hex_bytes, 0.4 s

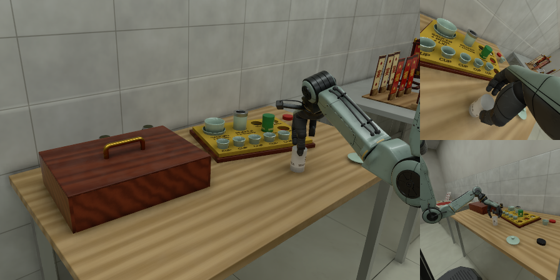R 299 467 1064, 4 100 4, 14 -4 99, 52, tips 19 20 149, 30 92 150, 8 92 150, -14 48 79. Base. Camera 555, 1 40 92, 100 -3 0

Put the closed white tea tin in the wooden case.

8017FC8538008008008B4800800800800800800800800800800800800800800800
